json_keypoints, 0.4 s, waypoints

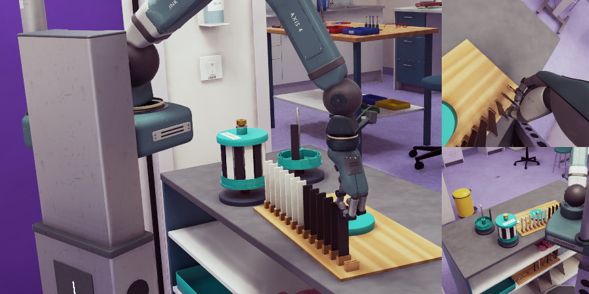R 244 -407 141, 29 53 -80, -39 -69 -60, 4, tips 15 38 124, 22 55 98, 4 58 103. Base. Camera -900 -1119 628, 71 65 -25, 66 -75 -6
{"arm": {"points": [208.2, -470.0, 236.5, 248.3, -398.4, 148.1, 238.8, -415.2, 133.5], "thumb": [14.9, 37.6, 124.5], "index": [22.1, 55.5, 98.0], "middle": [4.4, 58.1, 103.0]}, "base": [0.0, 0.0, 0.000]}

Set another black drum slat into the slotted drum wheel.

{"arm": {"points": [209.4, -468.0, 211.8, 249.2, -396.4, 123.3, 239.8, -413.3, 108.7], "thumb": [14.9, 37.3, 124.3], "index": [22.1, 55.6, 98.0], "middle": [4.4, 58.3, 103.0]}, "base": [-0.1, 0.0, 0.000]}
